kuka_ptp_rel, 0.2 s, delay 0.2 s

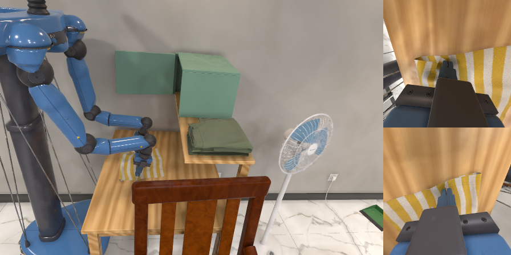R joints -26 16 70 5 -101 108, 423 -29 27, -27 -4 -96, -95 -14 27, 2. L joints -5 3 87 -7 -105 84, 398 213 29, -25 14 -96, 95 -16 -27, 2. Torso joints 726. Base. Camera 528 -1119 932, 14 87 -47, 99 -10 10

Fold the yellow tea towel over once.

R: PTP_REL {A1 0.04, A2 0.21, A3 -0.40, A4 0.01, A5 0.13, A6 -0.05}
R: GRIP(0.3)
L: PTP_REL {A1 0.04, A2 0.18, A3 -0.31, A4 0.01, A5 0.07, A6 -0.03}
L: GRIP(1.4)
